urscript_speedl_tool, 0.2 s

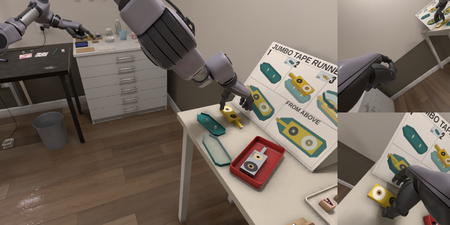R 260 462 707, -2 100 7, 96 0 27, 76, tips 15 1 124, 25 92 126, 5 93 125, -15 93 122, -37 91 108. L -456 340 1130, 33 94 10, -90 34 -28, 0, tips 33 -78 94, 26 -110 122, 5 -40 64, -11 -37 59, -27 -36 54. Base. Camera 518, 0 58 82, 100 0 0

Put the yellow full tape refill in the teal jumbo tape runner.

speedl(in_tool([0.000, 0.001, 0.030, 0.00, 0.00, 0.00]), a=5) # right
rq_move(72) # right
set_thumb([-0.001, 0.022, 0.000]) # right
set_index([-0.001, -0.022, 0.000]) # right
set_middle([0.000, -0.026, 0.000]) # right
set_ring([0.001, -0.026, 0.000]) # right
set_little([0.013, -0.046, 0.003]) # right
speedl(in_tool([0.000, 0.000, 0.000, 0.00, 0.00, 0.00]), a=5) # left
rq_move(255) # left
set_thumb([0.000, 0.000, 0.000]) # left
set_index([0.000, 0.000, 0.000]) # left
set_middle([0.000, 0.000, 0.000]) # left
set_ring([0.000, 0.000, 0.000]) # left
set_little([0.000, 0.000, 0.000]) # left
set_base([0.000, 0.000, 0.00])
